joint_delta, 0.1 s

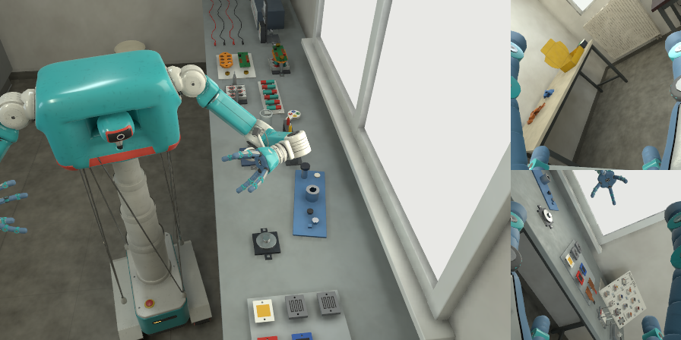R joints 11 42 17 109 126 -83 17, 378 -285 352, 11 99 -7, 94 -8 33, 126, tips 0 -73 123, 72 0 123, 0 72 123, -72 0 123. L joints 20 42 17 96 -60 84 -143, 451 316 364, 24 -97 -7, -97 -24 3, 126, tips 0 73 123, 73 0 123, 0 -73 123, -73 0 123. Torso joints 565. Base. Camera 1337 65 1240, -69 24 -68, 32 95 0

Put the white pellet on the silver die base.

R501500499498500500499500 L498501502502501500501500 B500499509
